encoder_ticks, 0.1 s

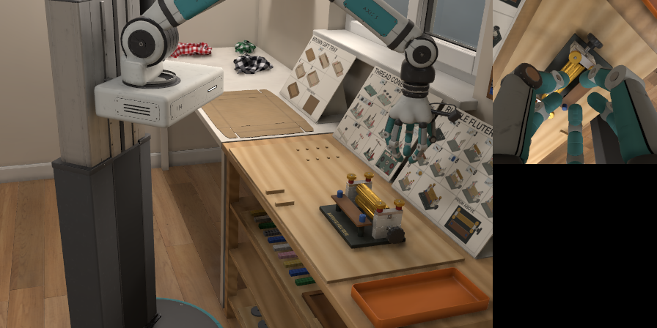R joints -11 47 77 0 55 167, 692 128 248, 1 0 -100, -91 -42 0, 31, tips 0 -24 146, 22 -8 146, 14 19 146, -14 20 147, -22 -8 147. Torso joints 767. Base. Camera 838 -1255 792, -35 85 -40, 92 39 3
1918,2583,2927,2046,2678,3946,31,0,-24,146,22,-8,146,14,19,146,-14,20,147,-22,-8,147,767,0,0,2048

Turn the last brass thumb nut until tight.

1919,2579,2924,2047,2686,3946,31,0,-24,146,23,-8,146,14,18,146,-13,20,147,-22,-8,147,766,0,0,2048
